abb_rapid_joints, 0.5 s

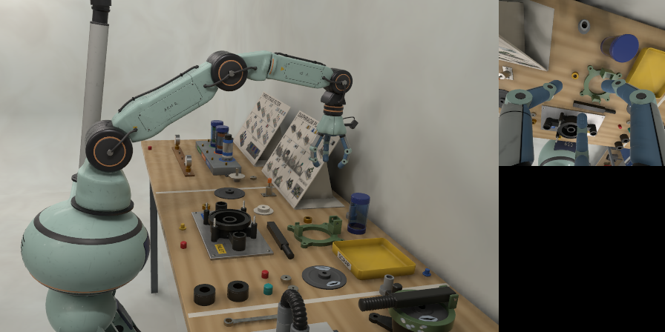R joints -3 45 49 -2 80 110, 637 32 209, -2 -2 -100, -28 -96 3, 68, tips 0 -42 147, 36 21 147, -36 21 147. Torso joints 289. Base. Camera -11 -1300 641, 27 91 -30, 96 -27 5
MoveAbsJ [-3.4,44.9,48.8,-1.8,80.5,109.7], vmax, fine, tool0;
g_MoveTo 67.9;
Set_thumb [0.0,-41.8,147.0];
Set_index [36.5,20.9,146.8];
Set_middle [-36.1,21.5,146.8];
Set_torso [288.9];
Set_base [0.0,0.0,0.0];

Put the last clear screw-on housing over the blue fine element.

MoveAbsJ [-3.8,45.7,47.8,-6.8,78.7,75.9], vmax, fine, tool0;
g_MoveTo 68.0;
Set_index [36.2,20.8,146.8];
Set_middle [-35.9,21.3,146.8];
Set_base [0.0,-0.3,0.0];
